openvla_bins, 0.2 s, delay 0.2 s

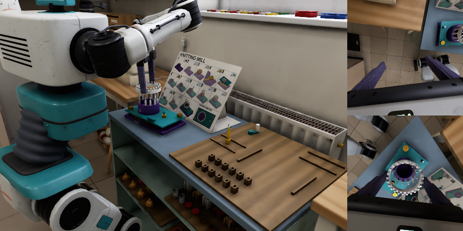R -113 -130 1154, 5 92 40, 24 -40 89, 111. L -392 -312 1236, -1 91 41, 79 26 -55, 128. Base. Camera 1236, 1 -91 -41

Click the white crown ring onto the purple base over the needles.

127 131 130 128 128 128 191 128 128 128 128 128 128 255 128 128 128
